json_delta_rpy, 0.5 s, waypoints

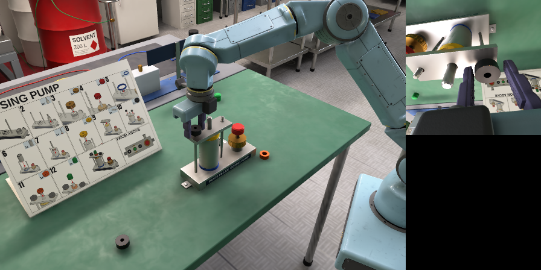R 596 175 182, 0 0 -100, 24 97 0, 40. Base. Camera 241 816 693, 38 -71 -59, -88 -48 0

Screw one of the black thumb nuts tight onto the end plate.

{"arm": {"position": {"x": 2.2, "y": 1.9, "z": -0.3}, "rotation": {"roll": 0.0, "pitch": 0.0, "yaw": 5.5}, "grip": 0.31}, "base": {"forward": 0.0, "left": -0.1, "turn_left": 0.0}}
